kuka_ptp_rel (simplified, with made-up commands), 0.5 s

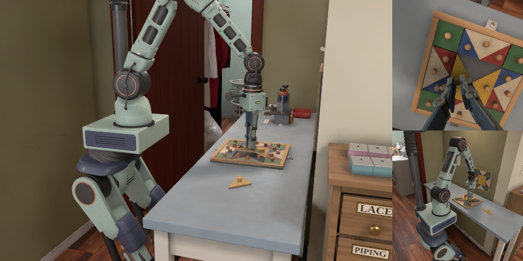R joints -5 23 8 117 -4 41 -17, 443 82 58, -1 0 -100, -54 84 0, 11. Torso joints 337. Base. Camera 668 -1214 461, -30 92 -27, 95 31 0

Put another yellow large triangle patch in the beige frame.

PTP_REL {A1 -0.10, A2 0.52, A3 -0.10, A4 0.11, A5 -0.10, A6 -0.62, A7 0.09}
GRIP(0.0)
